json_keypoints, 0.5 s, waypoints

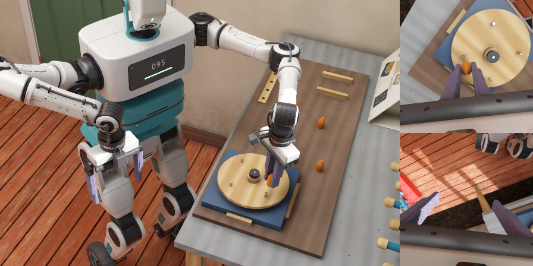R 350 -280 181, 0 0 -100, 0 100 0, 128. L 554 122 134, -1 0 -100, -99 16 1, 23. Base. Camera 1240 -733 1312, -56 47 -68, 61 79 4
{"right": {"points": [349.8, -280.2, 300.6, 349.9, -354.3, 180.6, 349.8, -206.3, 180.5]}, "left": {"points": [555.9, 122.5, 254.1, 533.2, 125.6, 134.3, 575.7, 118.8, 133.8]}, "base": [0.0, 0.0, 0.000]}

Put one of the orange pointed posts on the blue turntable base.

{"right": {"points": [350.3, -279.4, 300.7, 350.3, -353.3, 180.7, 350.2, -205.3, 180.7]}, "left": {"points": [562.8, 119.8, 242.1, 545.2, 121.4, 122.2, 578.8, 116.4, 122.0]}, "base": [-0.1, 0.0, 0.000]}
